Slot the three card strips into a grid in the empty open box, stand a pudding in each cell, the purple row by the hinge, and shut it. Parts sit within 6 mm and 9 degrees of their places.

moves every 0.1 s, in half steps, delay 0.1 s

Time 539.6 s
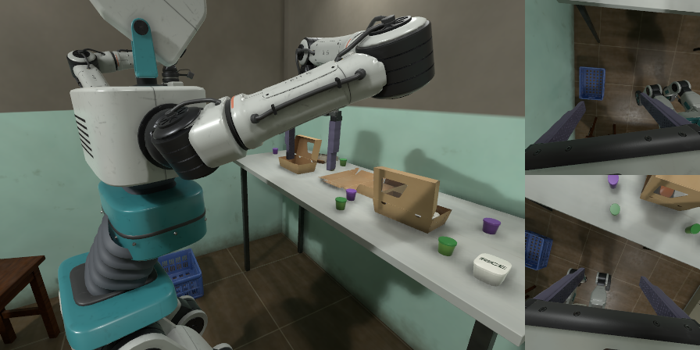C519 R529551415500600500564500423128e542495342 L404539537500600500564500423128e347483489

hold
R500494500 L500494500
R500482500e500482500 L500482500e500482500
R500472500e500470500 L500474500e500470500
R500474500e500472500 L500474500e498472500
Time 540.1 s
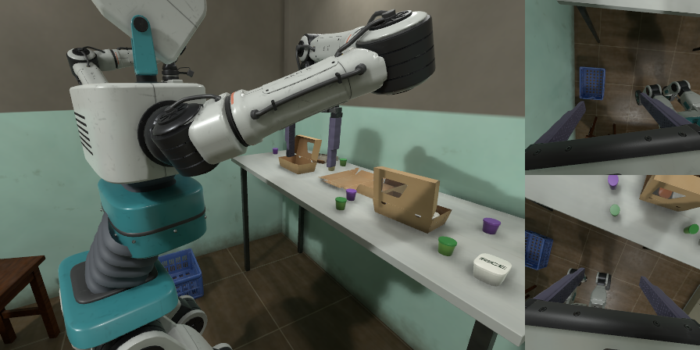C519 R529548415500600500564500423128e542494342 L404536537500600500564500423128e347481489

R500488500e500486500 L500486500e498486500
hold
hold
hold
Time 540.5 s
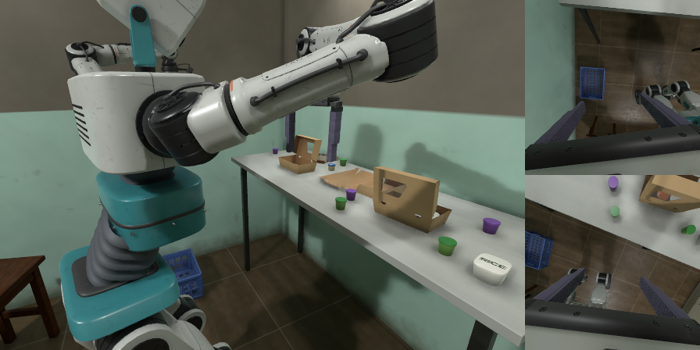C519 R529546415500600500564500423128e542490342 L404534537500600500564500423128e347477489

R500498500 L500500500
hold
B501500503
B503500510
B505500519
B507500527
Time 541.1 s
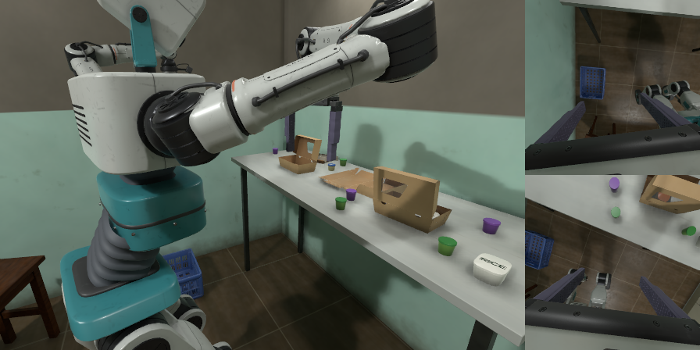C519 R529546417500600500565500424128e543490344 L403534537500600500565500424128e346477489

L498500500 B510500535
R500500502 B512501542
B514501549
L498500500 B515501556
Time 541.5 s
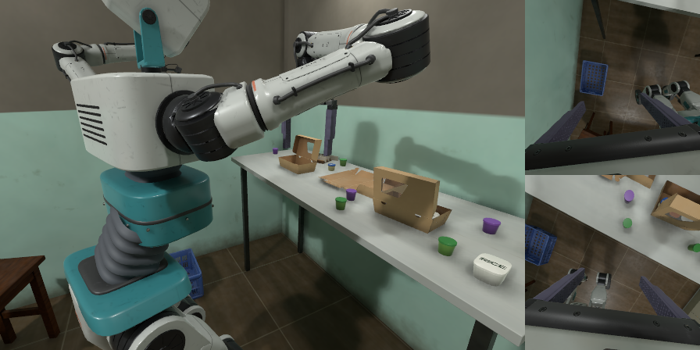C519 R528546430500600500572500431128e550490359 L390534537500600500572500431128e339477483

B517501562
B518501567
B520501571
R498500500 B521501575
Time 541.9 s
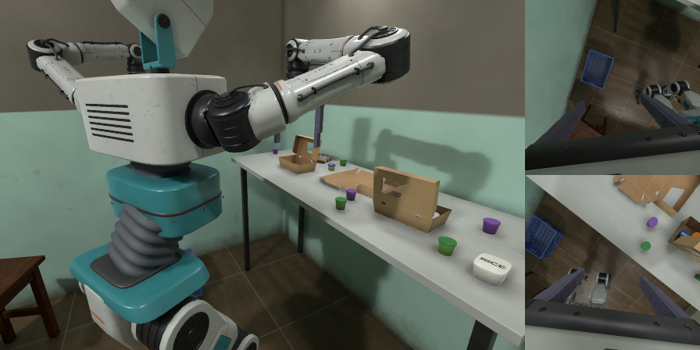C519 R524546455500600500584500446128e558490389 L368534534500600500584500446128e328477471

B521502578
B521502579
L498500498 B522502580
B522501581
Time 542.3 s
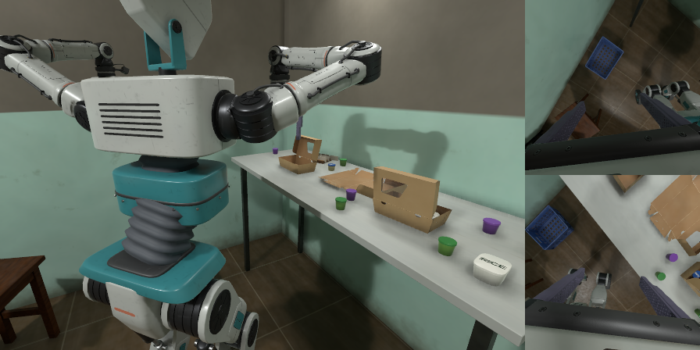C519 R511546484500600500594500467128e560490428 L341534524500600500594500467128e317477453

R500500502 B522501580
B522502578
B521502576
B520501573
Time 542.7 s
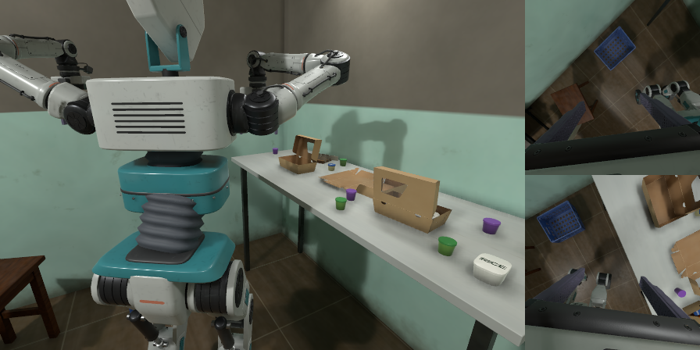C519 R492546510500600500600500491128e553490468 L317534507500600501600500491128e311478432

L500500500 B518501568
B517501563
B516501558
B514501552
